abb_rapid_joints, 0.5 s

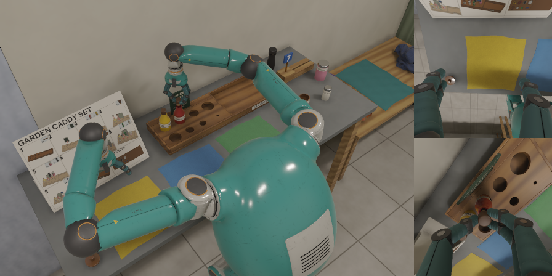R joints 116 36 -68 65 -87 100 10, 586 -36 981, 0 0 -100, -70 -72 0, 13, tips 0 -15 144, 12 15 146, -12 15 146. L joints 118 118 -77 126 -66 96 -54, 341 393 1024, 1 0 -100, 0 -100 0, 126, tips 0 75 145, 12 -74 147, -12 -74 147. Torso joints 411. Base. Camera -460 566 2074, 54 -39 -74, -59 -81 0
T_ROB_R: MoveAbsJ [116.4,35.5,-67.8,65.1,-86.6,99.9,9.9], vmax, fine, tool0;
T_ROB_R: g_MoveTo 12.8;
T_ROB_R: Set_thumb [0.0,-15.0,144.5];
T_ROB_R: Set_index [11.5,15.0,146.1];
T_ROB_R: Set_middle [-11.5,14.7,146.1];
T_ROB_L: MoveAbsJ [117.9,117.6,-76.6,125.8,-66.3,96.3,-54.1], vmax, fine, tool0;
T_ROB_L: g_MoveTo 126.1;
T_ROB_L: Set_thumb [0.0,75.1,145.4];
T_ROB_L: Set_index [11.5,-74.1,146.5];
T_ROB_L: Set_middle [-11.5,-74.1,146.5];
Set_torso [410.7];
Set_base [0.0,0.0,0.0];

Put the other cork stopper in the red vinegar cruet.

T_ROB_R: MoveAbsJ [115.4,35.6,-68.2,65.9,-87.0,98.9,10.2], vmax, fine, tool0;
T_ROB_R: g_MoveTo 0.3;
T_ROB_R: Set_thumb [0.0,3.2,136.3];
T_ROB_R: Set_index [11.5,-1.0,139.2];
T_ROB_R: Set_middle [-11.5,-0.8,139.6];
Set_base [-0.1,-0.1,0.0];
